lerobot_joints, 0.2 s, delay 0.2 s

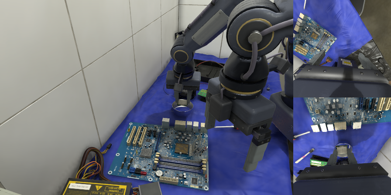R joints -27 51 -67 110 23 38 82, 381 -380 90, -13 -19 -97, 84 -55 0, 31. L joints -36 45 -4 79 -15 68 40, 476 -35 231, 0 0 -100, 0 100 0, 110. Torso joints 488. Camera 716 195 546, -26 -79 -56, -93 35 -5
{"right_j1.pos": -27.3, "right_j2.pos": 51.2, "right_j3.pos": -66.7, "right_j4.pos": 110.0, "right_j5.pos": 23.3, "right_j6.pos": 38.5, "right_j7.pos": 81.7, "right_grip.pos": 28, "left_j1.pos": -35.9, "left_j2.pos": 44.8, "left_j3.pos": -3.7, "left_j4.pos": 79.3, "left_j5.pos": -15.3, "left_j6.pos": 67.9, "left_j7.pos": 40.3, "left_grip.pos": 100, "t1.pos": 487.9}

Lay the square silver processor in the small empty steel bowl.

{"right_j1.pos": -19.8, "right_j2.pos": 49.9, "right_j3.pos": -64.6, "right_j4.pos": 110.8, "right_j5.pos": 23.3, "right_j6.pos": 33.8, "right_j7.pos": 76.3, "right_grip.pos": 23, "left_j1.pos": -35.9, "left_j2.pos": 44.8, "left_j3.pos": -3.7, "left_j4.pos": 79.3, "left_j5.pos": -15.3, "left_j6.pos": 68.0, "left_j7.pos": 40.3, "left_grip.pos": 100, "t1.pos": 488.0}
